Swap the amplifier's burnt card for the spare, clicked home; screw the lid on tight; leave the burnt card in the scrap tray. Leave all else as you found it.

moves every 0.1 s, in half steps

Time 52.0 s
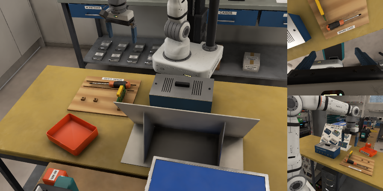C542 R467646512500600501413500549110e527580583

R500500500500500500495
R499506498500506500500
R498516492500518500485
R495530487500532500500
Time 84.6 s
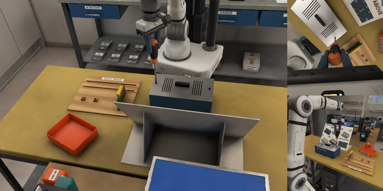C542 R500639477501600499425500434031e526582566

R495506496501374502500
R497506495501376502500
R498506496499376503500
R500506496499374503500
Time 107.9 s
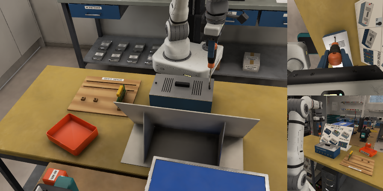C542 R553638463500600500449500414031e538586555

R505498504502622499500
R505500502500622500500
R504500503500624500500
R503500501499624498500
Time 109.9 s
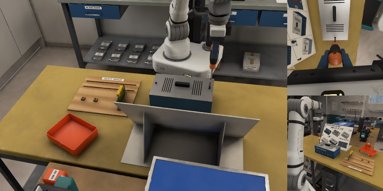C542 R555639462500600499518501598031e539586555

R499506503501376502500
R497506504501374502500
R497506504501374502500
R496506502501374502500
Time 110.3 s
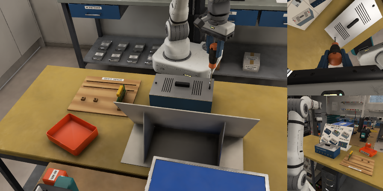C542 R554639463500600499435501576031e538586556

R496506502501374502500
R496506502501374502500
R496506500501376502500
R496506500501376502500
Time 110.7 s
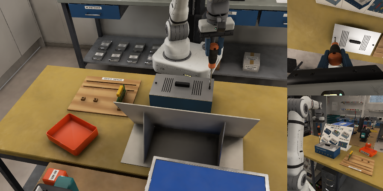C542 R554639464500600499401500486031e538585556

R495506498501374502500
R495506498499374503500
R496506497499374503500
R498506496499374503500
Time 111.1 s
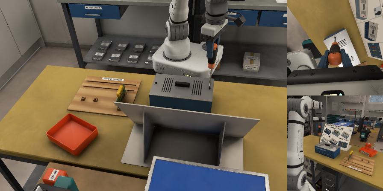C542 R553639463501600499440500420031e538585556

R497506495501374502500
R499506494501376502500
R500506496499376503500
R501506497499374503500
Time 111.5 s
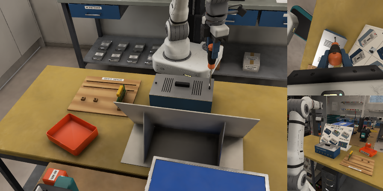C542 R553639462501600500525500403031e538586555

R503506496499374503500
R502506495501382502500
R501500497501424502500
R500494500500478500500
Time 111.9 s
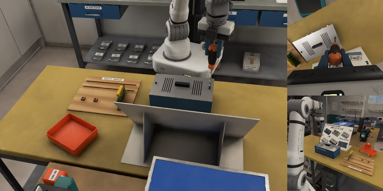C542 R553639462500600500585500448031e538586554

R499492503500542500500
R497492504500594500500
R497498504500618500500
R499500503500622500500
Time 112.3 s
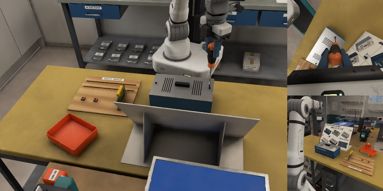C542 R553638462500600500545500411031e538586554

R500500504500622500500
R500498504502624499500
R500498504502624499500
R502500504500624500500
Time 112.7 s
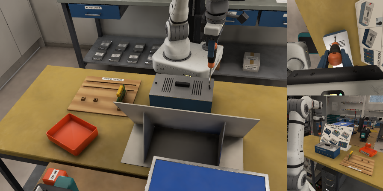C542 R553638463500600500449500414031e538586555

R504500503500622500500
R504498503499622498500
R504500503499624498500
R505500502499624498500
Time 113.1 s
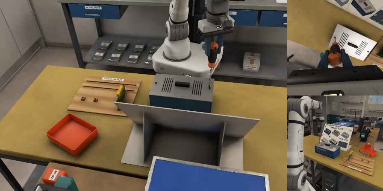C542 R554638464500600500401500486031e538586556

R504500500502622499500
R504498498502622499500
R504500498500624500500
R504500498499624498500
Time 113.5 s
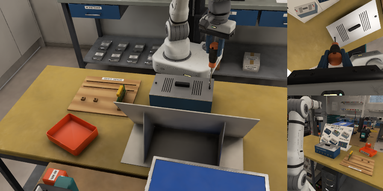C542 R554638463500600500427500568031e539586555

R501500497499624498500
R500500496500624500500
R500500496500622500500
R501500497499622498500
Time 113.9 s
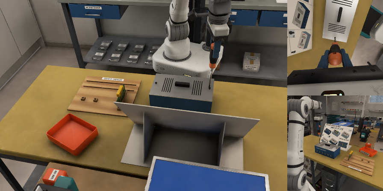C542 R555638462500600500507500600031e539586554

R498498496499624498500
R498500496500616500500
R499506498500574500500
R500510500500528500500
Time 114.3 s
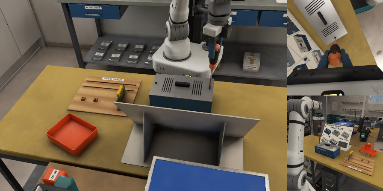C542 R554639462500600500567500574031e539586554

R498508501
hold
hold
R500508500501450502500
R501508502501400502500
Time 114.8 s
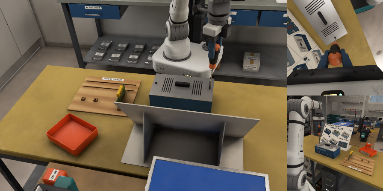C542 R554639462500600499558500581031e539586554

R502506504501376502500
R500506504501376502500
R499506503501376502500
R499506503501374502500
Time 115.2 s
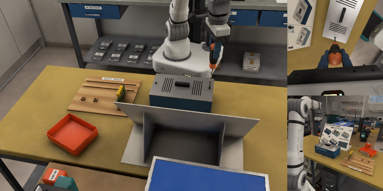C542 R555639463500600499474501597031e539586555

R497506504501374502500
R497506504501374502500
R496506502501374502500
R496506500501374502500
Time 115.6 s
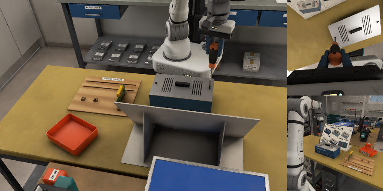C542 R554639463500600499408501540031e538586556

R496506500501374502500
R496506500501374502500
R495506498499376503500
R495506498501376502500
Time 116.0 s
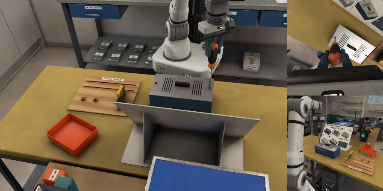C542 R553639464500600499411500454031e538586556

R496506497501374502500
R498506496499374503500
R498506496499374503500
R499506494499374503500
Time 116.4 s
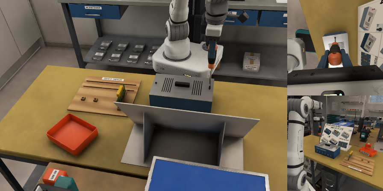C542 R553639463500600499481499402031e538586555

R499506494501374502500
R500506496499374503500
R503506496499374503500
R503504496499384503500
